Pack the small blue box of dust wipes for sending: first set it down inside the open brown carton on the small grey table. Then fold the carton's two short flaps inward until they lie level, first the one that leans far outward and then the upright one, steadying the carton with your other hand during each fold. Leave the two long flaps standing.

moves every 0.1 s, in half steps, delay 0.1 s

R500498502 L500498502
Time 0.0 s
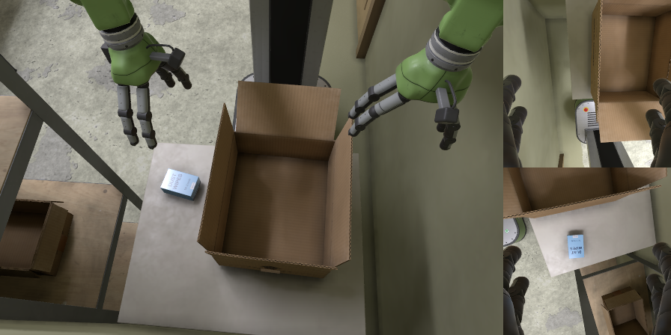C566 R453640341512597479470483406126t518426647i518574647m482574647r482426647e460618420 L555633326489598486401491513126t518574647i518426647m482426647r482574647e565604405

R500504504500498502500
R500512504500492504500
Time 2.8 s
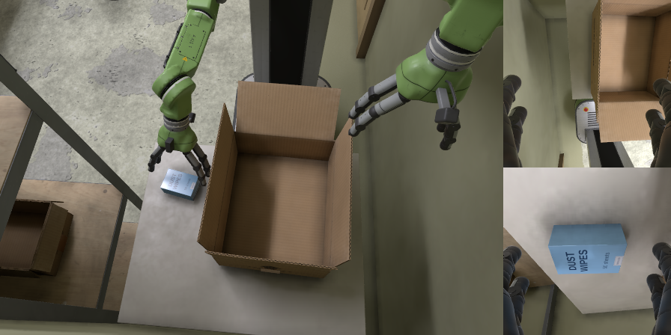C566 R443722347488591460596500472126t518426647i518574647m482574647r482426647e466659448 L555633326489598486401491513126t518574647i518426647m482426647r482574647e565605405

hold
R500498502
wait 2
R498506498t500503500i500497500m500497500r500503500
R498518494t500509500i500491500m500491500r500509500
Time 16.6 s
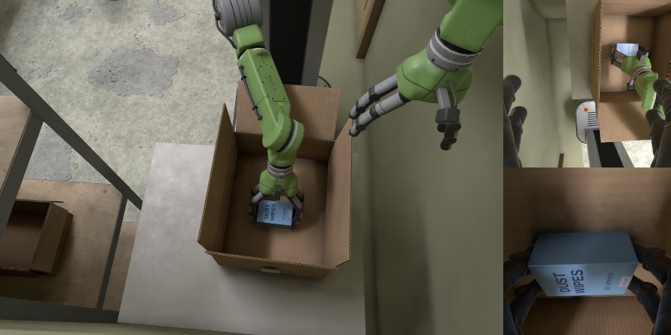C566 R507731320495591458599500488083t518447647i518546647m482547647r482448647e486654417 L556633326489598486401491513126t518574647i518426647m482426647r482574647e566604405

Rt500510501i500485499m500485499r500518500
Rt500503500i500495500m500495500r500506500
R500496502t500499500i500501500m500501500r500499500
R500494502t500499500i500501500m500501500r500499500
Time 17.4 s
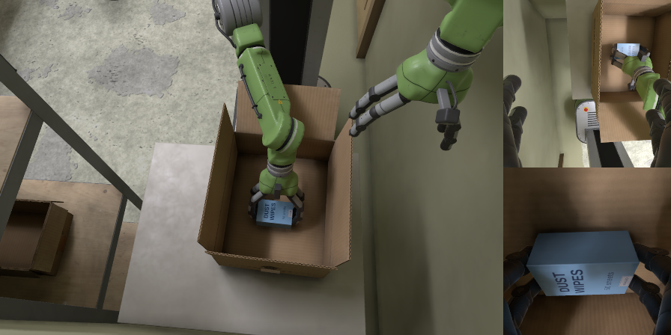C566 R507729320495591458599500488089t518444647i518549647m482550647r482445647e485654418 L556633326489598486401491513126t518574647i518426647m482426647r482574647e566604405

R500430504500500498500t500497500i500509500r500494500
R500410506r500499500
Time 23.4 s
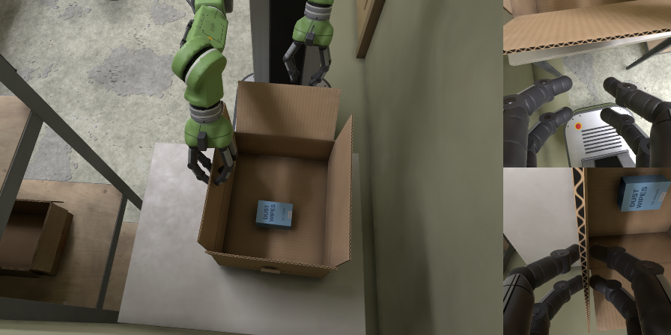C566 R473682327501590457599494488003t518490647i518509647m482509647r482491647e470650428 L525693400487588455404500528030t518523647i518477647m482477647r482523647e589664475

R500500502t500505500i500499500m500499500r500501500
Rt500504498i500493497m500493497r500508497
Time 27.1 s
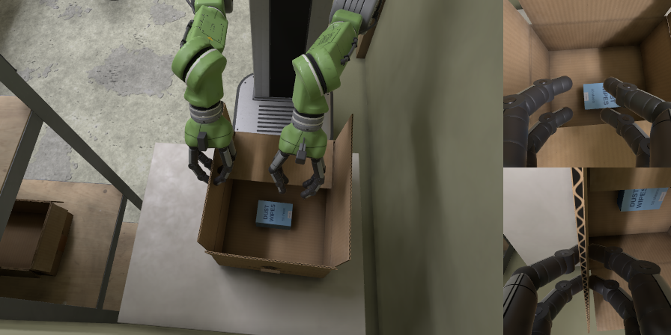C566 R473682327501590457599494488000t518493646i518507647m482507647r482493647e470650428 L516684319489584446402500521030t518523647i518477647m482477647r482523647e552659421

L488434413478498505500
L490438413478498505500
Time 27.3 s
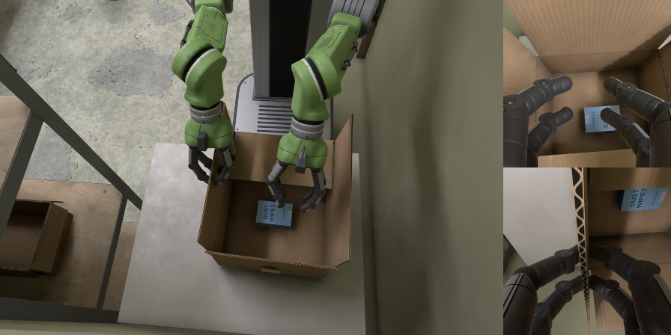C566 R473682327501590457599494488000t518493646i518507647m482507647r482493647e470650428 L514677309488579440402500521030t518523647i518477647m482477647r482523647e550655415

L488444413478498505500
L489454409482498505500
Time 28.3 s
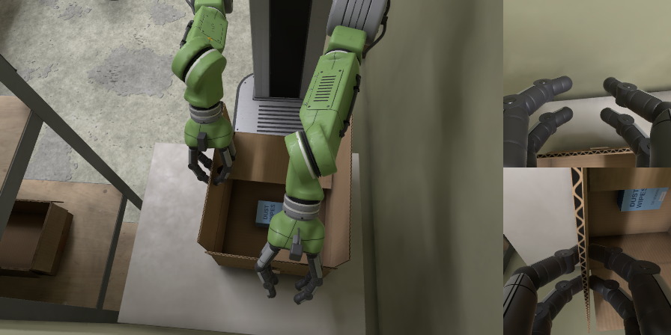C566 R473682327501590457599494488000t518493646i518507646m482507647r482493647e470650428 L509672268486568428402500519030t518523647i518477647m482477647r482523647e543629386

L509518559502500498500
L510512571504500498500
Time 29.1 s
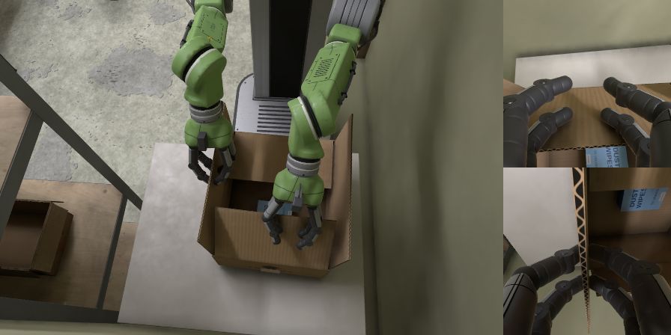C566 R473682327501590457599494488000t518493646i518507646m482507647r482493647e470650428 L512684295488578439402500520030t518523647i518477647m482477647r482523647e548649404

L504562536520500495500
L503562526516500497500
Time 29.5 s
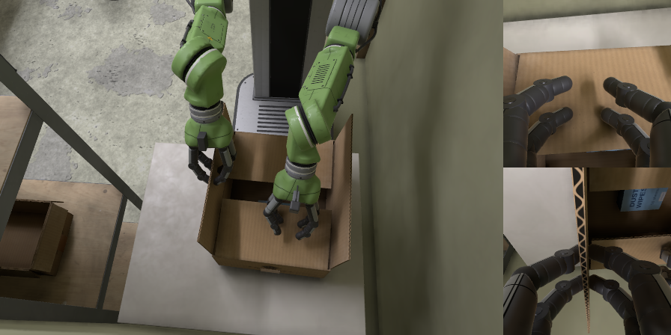C566 R473682327501590457599494488000t518493646i518507646m482507647r482493647e470650428 L513698303490586450402500520030t518523647i518477647m482477647r482523647e548651406

L502522506
L502510504
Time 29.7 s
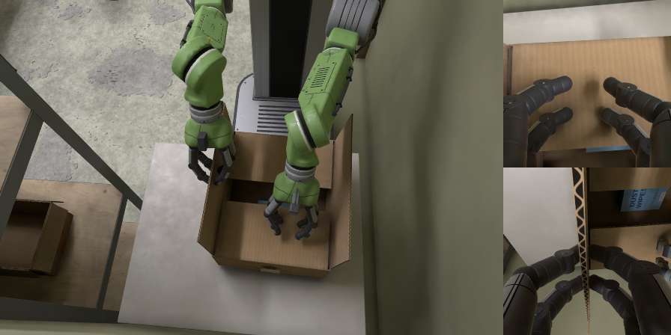C566 R473682327501590457599494488000t518493646i518507646m482507647r482493647e470650428 L513701303490586451402500520030t518523647i518477647m482477647r482523647e548652406

L502506502
hold
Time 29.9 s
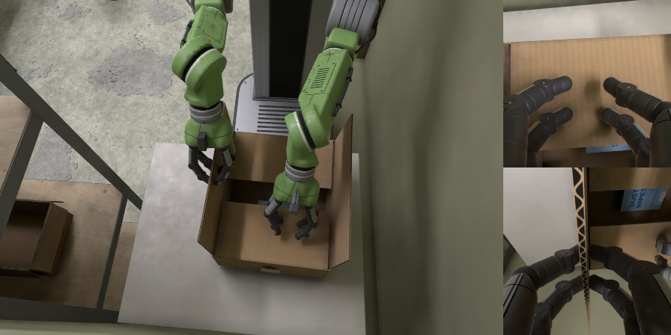C566 R473682327501590457599494488000t518493646i518507647m482507647r482493647e470650428 L513702303490586450402500520030t518523647i518477647m482477647r482523647e548652406

L502506502502500500500
hold
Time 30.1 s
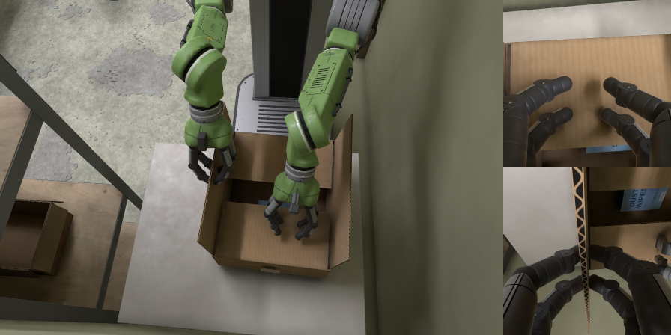C566 R473682327501590457599494488000t518493646i518507647m482507647r482493647e470650428 L513702303490586450402500520030t518523647i518477647m482477647r482523647e548652406

hold
R502496502t500505497i500492496m500491496r500509496 L502492504t500505500i500494500m500494500r500506500
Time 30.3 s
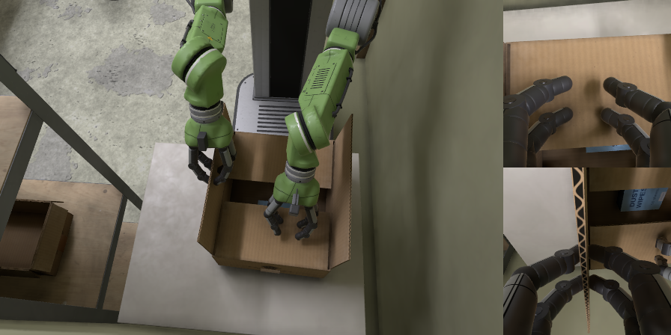C566 R473682327501590457599494488000t518493646i518507646m482507647r482493647e470650428 L513702303490587451402500520030t518523647i518477647m482477647r482523647e548652406

Rt499500500i500499500m500499500r500501500 L502478508t500511500i500489500m500486500r500513500
R500494502t500499500i500501500m500501500r500499500 L501450510t500515500i500484500m500482500r500518500
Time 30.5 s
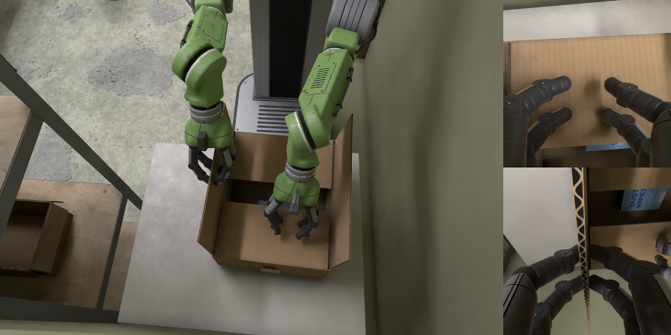C566 R473682327501590457599494488000t518492646i518507647m482507647r482493647e470650428 L513701304490587451402500520035t518526647i518475647m482475647r482526647e548652406

R500492504t500499500i500502500m500502500r500499500 L503428518t500517500i500482500m500482500r500518500
R502484506t500498499i500502499m500502499r500498499 L502412532498500500500t500518500i500481500m500483500r500517500
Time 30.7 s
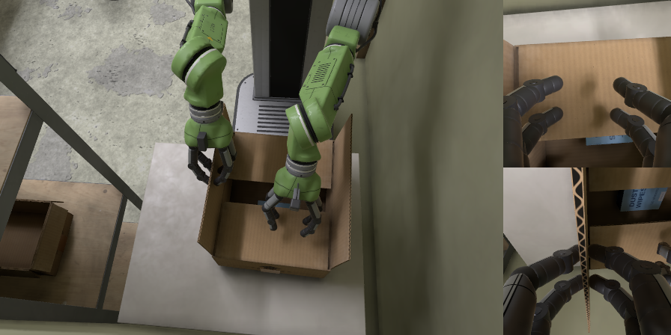C566 R473682327501590457599494488001t518491647i518508647m482508647r482491647e470650428 L514695305490587451402500520055t518536647i518465647m482463647r482537647e548652407

R501474510t500498499i500502499m500502499r500498499 L504406546t500518500i500481500m500483500r500517500
R501456516t500492500i500508500m500508500r500492500 L505410560498500500500t500514500i500485500m500486500r500514500
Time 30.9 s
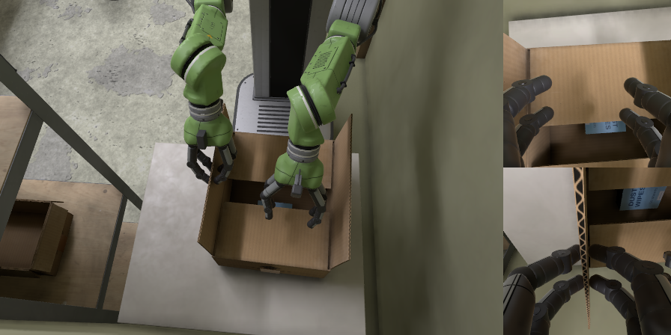C566 R473680328501590457599494488003t518490646i518509646m482509647r482490647e470649428 L514685309490586450402500520078t518547647i518454647m482453647r482547647e548651409

R497442522t500487500i500513500m500513500r500487500 L506416570498500500500i500491499r500509499
R482442531t500483500i500517500m500517500r500483500 L506420576498500500500
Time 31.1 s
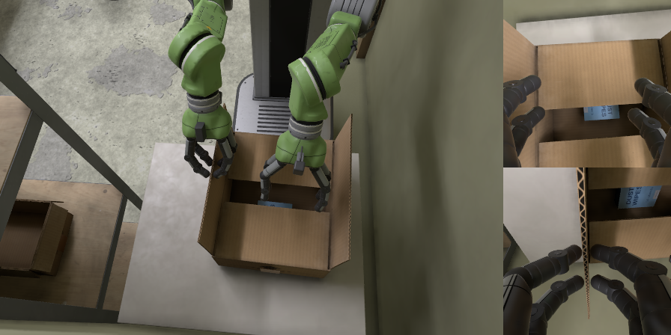C566 R473675330501590457599493488011t518486646i518513646m482513647r482487647e470648428 L514676316489585449402500520096t518556647i518444647m482444647r482556647e549652412

R466448542498500500500t500482500i500519500m500519500r500481500 L504422576498500500500
R447460555496500500500t500482500i500519500m500519500r500481500 L505428568498500500500
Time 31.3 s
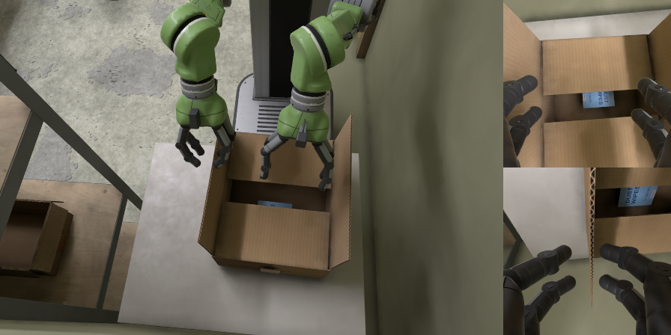C566 R470668333501590456599493488032t518475646i518523646m482523647r482477647e470646429 L515667324489585448402500520100t518558647i518442647m482442647r482558647e550652417

R433472563494500500500t500482500i500519500m500519500r500481500 L503438560
R431480561494500500500t500482500i500519500m500519500r500481500 L502456544500500500500
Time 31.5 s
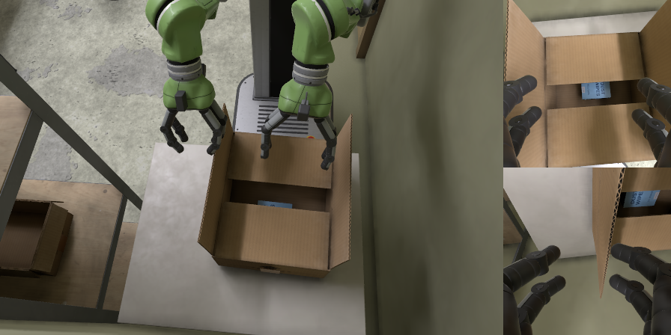C566 R465665338501589455599493488050t518466646i518532647m482532647r482468647e468646434 L515661329489584447402500521100t518558647i518442647m482442647r482558646e550652421

R435484555496500500500t500482500i500519500m500519500r500481500 L503472526
R452488540498502502500i500515500m500515500r500485500 L501486512
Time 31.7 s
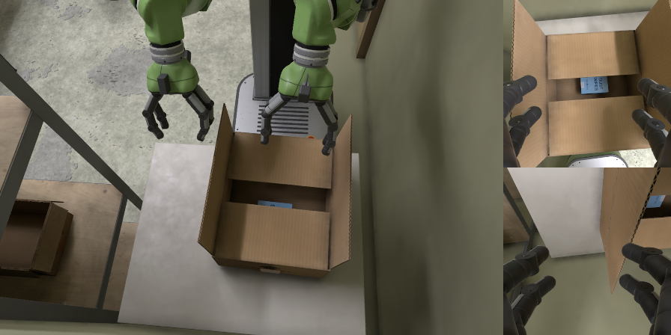C566 R456662346502588452599492489078t518452646i518546647m482546647r482454647e466647440 L515656335488584446402500521100t518558647i518442646m482442647r482558646e550651423

R473492525
R489498511500500500500
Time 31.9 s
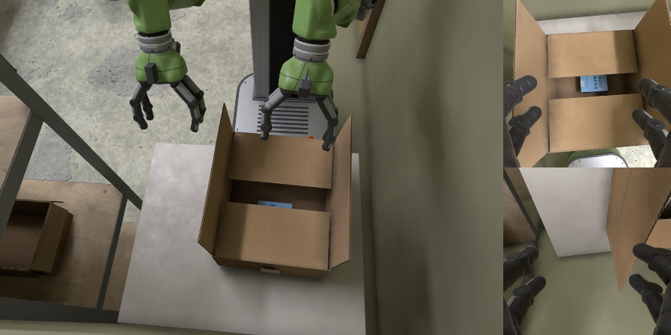C566 R452661349501587451599492488093t518444646i518554647m482554647r482446647e465648443 L515655336489584446402500521100t518558647i518442646m482442647r482558646e550650423

hold
R500498504
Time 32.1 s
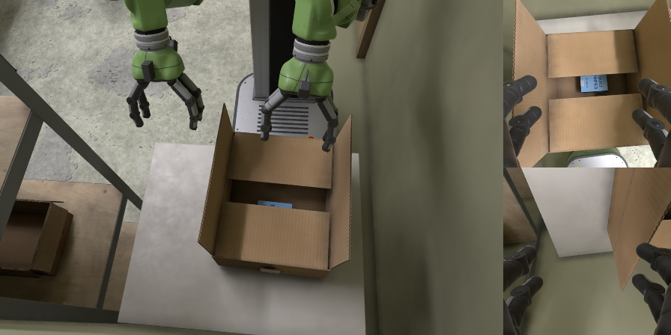C566 R450661350501587451599492488098t518443646i518557647m482557647r482442647e465648444 L515655336489584447402500521100t518558647i518442646m482442647r482558646e550650423

hold
hold
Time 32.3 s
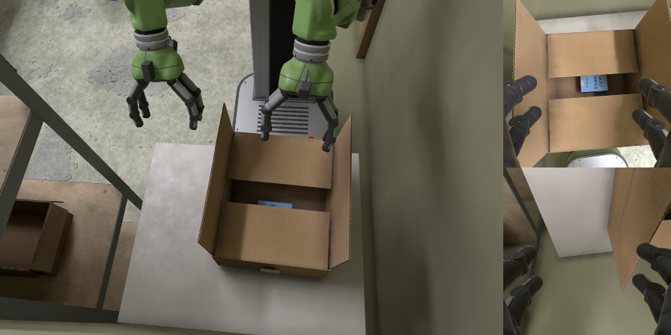C566 R450661350501587451599492489099t518443646i518558647m482558647r482442647e465648444 L515655336489584447402500521100t518558647i518442646m482442647r482558646e550650423

hold
hold
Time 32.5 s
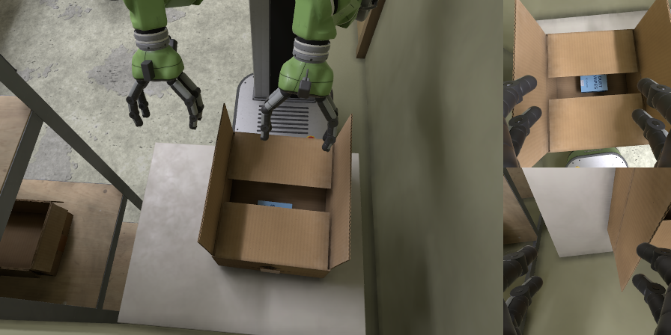C566 R450661350501587451599492488099t518443646i518558647m482558647r482442647e465648444 L515655336489584447402500521100t518558647i518442646m482442647r482558646e550650423

hold
hold
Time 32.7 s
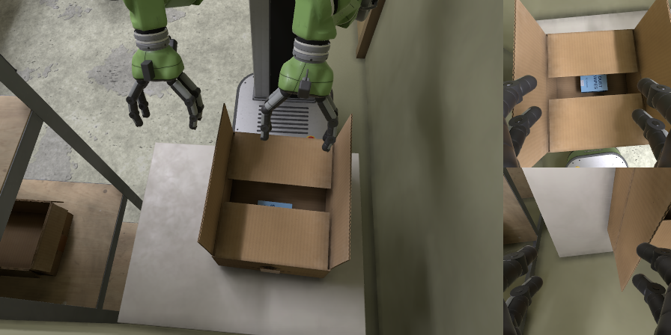C566 R450661350501587451599492488099t518443646i518558647m482558647r482442647e465648444 L515655336489584447402500521100t518558647i518442646m482442647r482558646e550650423

hold
hold
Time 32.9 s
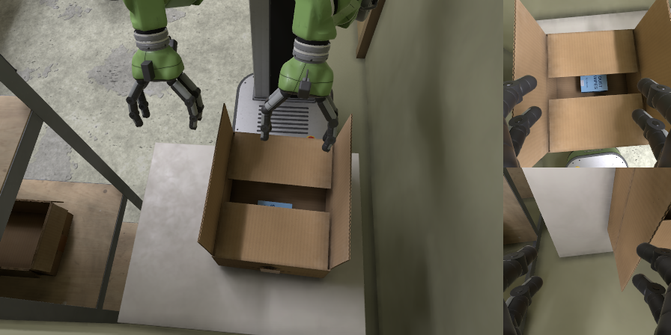C566 R450661350501587451599492488099t518443646i518558647m482558647r482442647e465648444 L515655336489584447402500521100t518558647i518442646m482442647r482558646e550650423

hold
hold
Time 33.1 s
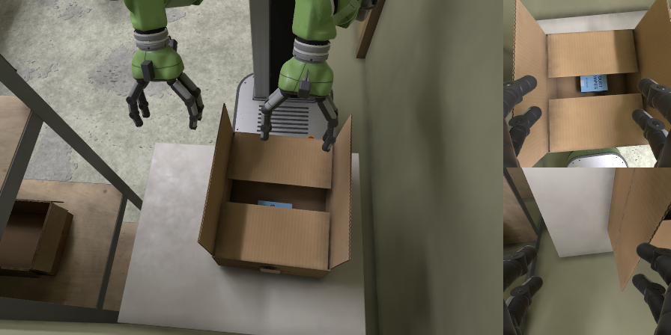C566 R450661350501587451599492488099t518443646i518558647m482558647r482442647e465648444 L515655336489584447402500521100t518558647i518442646m482442647r482558646e550650423

done
